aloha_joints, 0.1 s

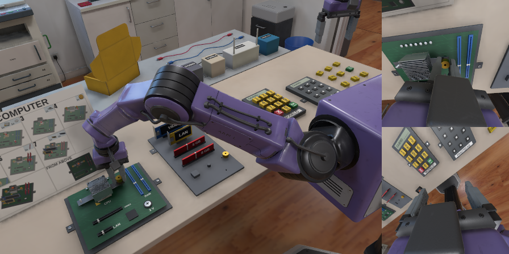R joints 155 49 52 107 91 118 -151, 421 -230 319, 0 0 -100, -39 -92 0, 94. L joints 141 43 -15 78 -9 -62 -20, 470 580 45, 0 -1 -100, -20 -98 1, 21. Torso joints 708. Base. Camera -205 612 718, 72 -32 -62, -46 -88 -8
[2.463, 0.758, -0.270, 1.357, -0.159, -1.074, -0.354, 0.22, 2.707, 0.862, 0.911, 1.866, 1.582, 2.061, -2.639, 1.00, 0.708, 0.000, 0.000, 0.000]

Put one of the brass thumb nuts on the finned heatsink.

[2.487, 0.857, -0.173, 1.352, -0.324, -1.133, -0.813, 0.16, 2.706, 0.861, 0.912, 1.865, 1.582, 2.061, -2.639, 1.00, 0.708, 0.000, 0.000, 0.000]
